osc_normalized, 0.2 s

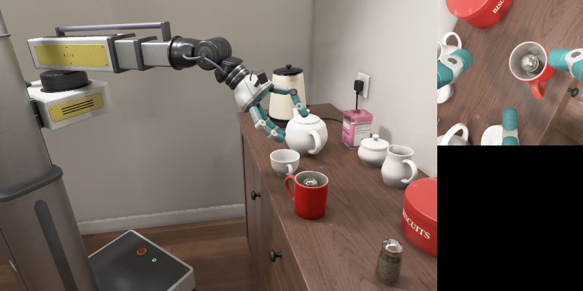R 202 -742 1062, 15 -72 -67, -50 54 -68, 80, tips 0 -48 147, 42 24 147, -42 24 147. Camera -417 -1090 1348, 67 61 -42, 65 -76 -8

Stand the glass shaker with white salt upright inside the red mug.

done
